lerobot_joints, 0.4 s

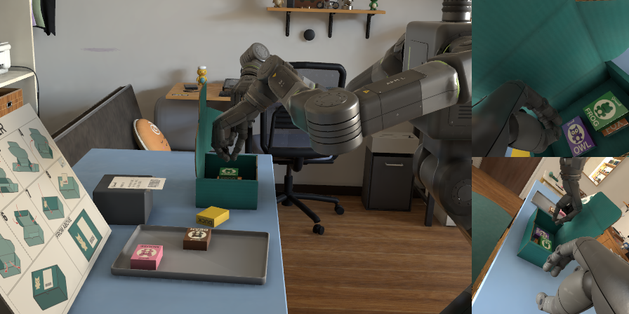R joints 39 38 -12 93 90 -95 -52, 462 -253 989, 4 24 -97, 16 96 25, 32, tips 15 24 124, 23 70 125, 6 70 125, -10 40 66, -21 39 59. L joints 72 25 -75 104 39 -89 73, 505 15 967, 0 0 -100, -100 0 0, 0, tips 16 -38 124, 24 -51 126, 7 -52 125, -10 -40 66, -21 -39 59. Torso joints 325. Base. Camera 456 1342 1341, 2 -96 -27, -100 -3 3
{"right_j1.pos": 38.7, "right_j2.pos": 38.1, "right_j3.pos": -11.9, "right_j4.pos": 93.1, "right_j5.pos": 90.4, "right_j6.pos": -95.1, "right_j7.pos": -52.2, "right_grip.pos": 33, "right_thumb_x.pos": 15.0, "right_thumb_y.pos": 23.6, "right_thumb_z.pos": 124.1, "right_index_x.pos": 23.4, "right_index_y.pos": 70.2, "right_index_z.pos": 125.0, "right_middle_x.pos": 6.1, "right_middle_y.pos": 70.3, "right_middle_z.pos": 125.5, "right_ring_x.pos": -9.9, "right_ring_y.pos": 40.1, "right_ring_z.pos": 66.2, "right_little_x.pos": -21.3, "right_little_y.pos": 38.6, "right_little_z.pos": 59.4, "left_j1.pos": 71.9, "left_j2.pos": 24.6, "left_j3.pos": -75.0, "left_j4.pos": 104.0, "left_j5.pos": 39.0, "left_j6.pos": -88.9, "left_j7.pos": 72.9, "left_grip.pos": 0, "left_thumb_x.pos": 15.5, "left_thumb_y.pos": -37.8, "left_thumb_z.pos": 124.2, "left_index_x.pos": 23.8, "left_index_y.pos": -51.3, "left_index_z.pos": 125.8, "left_middle_x.pos": 6.6, "left_middle_y.pos": -52.4, "left_middle_z.pos": 125.3, "left_ring_x.pos": -9.9, "left_ring_y.pos": -40.2, "left_ring_z.pos": 66.0, "left_little_x.pos": -21.4, "left_little_y.pos": -39.3, "left_little_z.pos": 59.3, "t1.pos": 324.9, "forward.pos": 0.0, "left.pos": 0.0, "turn_left.pos": 0.0}

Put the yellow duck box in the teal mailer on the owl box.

{"right_j1.pos": 38.8, "right_j2.pos": 38.1, "right_j3.pos": -11.9, "right_j4.pos": 93.2, "right_j5.pos": 90.4, "right_j6.pos": -95.1, "right_j7.pos": -52.0, "right_grip.pos": 33, "right_thumb_x.pos": 14.5, "right_thumb_y.pos": 23.9, "right_thumb_z.pos": 124.6, "right_index_x.pos": 23.4, "right_index_y.pos": 70.2, "right_index_z.pos": 125.0, "right_middle_x.pos": 6.2, "right_middle_y.pos": 70.4, "right_middle_z.pos": 125.4, "right_ring_x.pos": -10.0, "right_ring_y.pos": 40.0, "right_ring_z.pos": 66.8, "right_little_x.pos": -21.1, "right_little_y.pos": 38.6, "right_little_z.pos": 59.3, "left_j1.pos": 68.6, "left_j2.pos": 39.4, "left_j3.pos": -70.3, "left_j4.pos": 111.4, "left_j5.pos": 46.9, "left_j6.pos": -76.8, "left_j7.pos": 60.2, "left_grip.pos": 40, "left_thumb_x.pos": 15.1, "left_thumb_y.pos": -17.7, "left_thumb_z.pos": 124.3, "left_index_x.pos": 24.4, "left_index_y.pos": -75.5, "left_index_z.pos": 125.5, "left_middle_x.pos": 6.6, "left_middle_y.pos": -76.0, "left_middle_z.pos": 125.1, "left_ring_x.pos": -10.1, "left_ring_y.pos": -40.4, "left_ring_z.pos": 65.6, "left_little_x.pos": -20.9, "left_little_y.pos": -39.5, "left_little_z.pos": 59.5, "t1.pos": 324.9, "forward.pos": 0.0, "left.pos": 0.0, "turn_left.pos": 0.0}
